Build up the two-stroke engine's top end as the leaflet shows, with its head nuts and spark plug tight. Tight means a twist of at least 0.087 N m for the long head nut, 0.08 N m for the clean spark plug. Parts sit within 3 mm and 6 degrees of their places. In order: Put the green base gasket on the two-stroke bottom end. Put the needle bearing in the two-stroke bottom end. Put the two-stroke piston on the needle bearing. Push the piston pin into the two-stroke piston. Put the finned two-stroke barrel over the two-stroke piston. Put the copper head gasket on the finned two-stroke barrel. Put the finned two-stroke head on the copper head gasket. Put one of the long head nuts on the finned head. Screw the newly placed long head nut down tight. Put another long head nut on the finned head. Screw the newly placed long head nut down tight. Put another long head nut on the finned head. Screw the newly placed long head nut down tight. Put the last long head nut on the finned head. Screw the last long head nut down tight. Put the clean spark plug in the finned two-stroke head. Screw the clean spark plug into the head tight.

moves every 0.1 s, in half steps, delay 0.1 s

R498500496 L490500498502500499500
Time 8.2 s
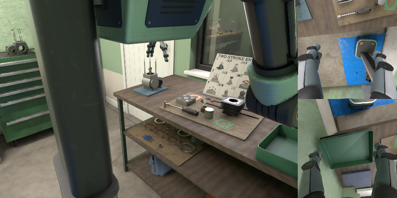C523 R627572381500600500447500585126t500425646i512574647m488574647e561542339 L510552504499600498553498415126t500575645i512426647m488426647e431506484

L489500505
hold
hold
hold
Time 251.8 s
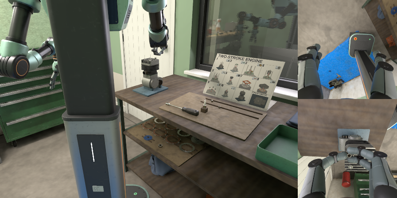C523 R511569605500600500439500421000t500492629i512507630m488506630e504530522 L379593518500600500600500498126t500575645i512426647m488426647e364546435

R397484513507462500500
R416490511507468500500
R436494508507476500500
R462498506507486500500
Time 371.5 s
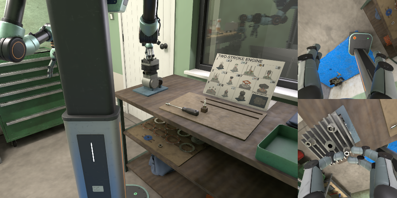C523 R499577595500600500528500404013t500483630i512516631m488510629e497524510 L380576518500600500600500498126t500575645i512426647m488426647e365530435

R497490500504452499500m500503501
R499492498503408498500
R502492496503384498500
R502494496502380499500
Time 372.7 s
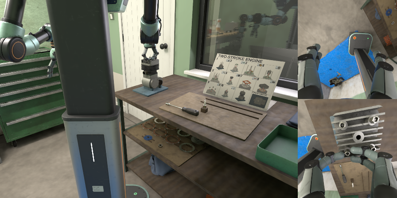C523 R501576595500600501564499577013t500484630i512515631m488514630e499524510 L379576518500600500600500498126t500575645i512426647m488426647e365530435

R499490508503380498500
R499490508503380498500
R496488508504382499500
R495488506504380499500
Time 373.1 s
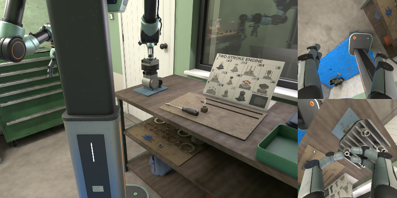C523 R502576597500600501483499598013t500484630i512515631m488514630e499524511 L379576518500600500600500498126t500575645i512426647m488426647e365530435

R493486508505378496500
R492486509505380496500
R490486507505378496500
R491488504506380498500
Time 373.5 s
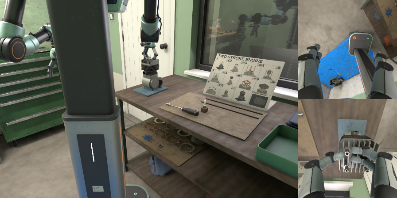C523 R501576598500600501414500550013t500484630i512515631m488514630e498523512 L379576518500600500600500498126t500575645i512426647m488426647e365530435

R492488503504378499500
R491486502503382498500
R491486502505378496500
R490488500506378498500
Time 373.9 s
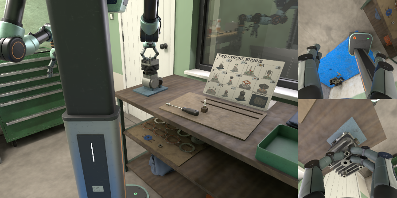C523 R500576598500600500403500476013t500484630i512515631m488514630e498523512 L379576518500600500600500498126t500575645i512426647m488426647e365530435

R492488499506378498500
R493488498503384498500t500504500i500497500m500497500
R496490498503418498500t500505500i500495500m500495500
R496490501504458499500t500505500i500495500
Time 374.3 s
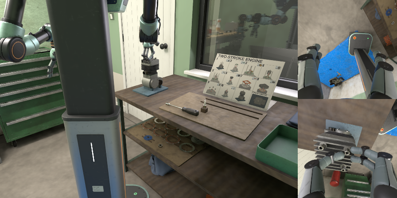C523 R499576597500600500462500407010t500486630i512514631m488513630e497523511 L379576518500600500600500498126t500575645i512426647m488426647e365530435

R496490501504484499500t500504500i500495500m500495500
Rt500499499i500500499m500495500
Rt500498499i500500499m500495500
Rt500503497i500497498m500499499
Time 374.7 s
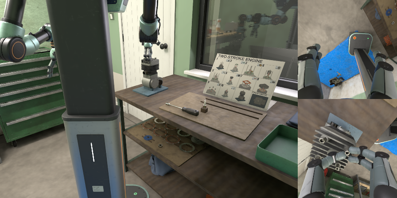C523 R499576597500600501473501404004t500488630i512511631m488507630e497523511 L379576518500600500600500498126t500575645i512426647m488426647e365530435

R497488502504506499500t500511494i500490496m500495496
R498488504506544501500t500514491i500488494m500492494
R499488506506588501500t500510494i500490495m500495497
R501488504504614502500t500508495m500499500
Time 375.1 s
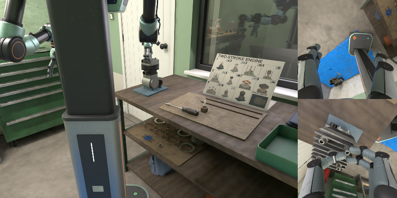C523 R499576597500600501453501412000t500490629i512512631m488501626e497523511 L379576518500600500600500498126t500575645i512426647m488426647e365530435

R502488503504620502500t500509494i500489494
R502488503504618502500t500511493i500487493m500498499
R501488502504620502500t500513491i500486492m500496498
R501488502504620502500t500514490i500484491m500495497
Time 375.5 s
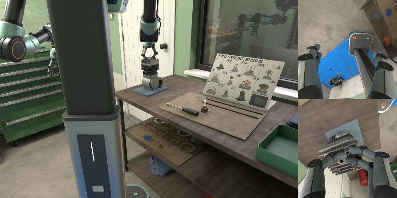C523 R500576598500600501403500478000t500490629i512512631m488501627e498523512 L380576518500600500600500498126t500575645i512426647m488426647e365530434

R502488499504622502500t500516488i500483489m500495496
R499488498506620501500t500517486i500481488m500494495
R498488497506618501500t500517487
R498488497504620502500t500518487i500480488m500493496
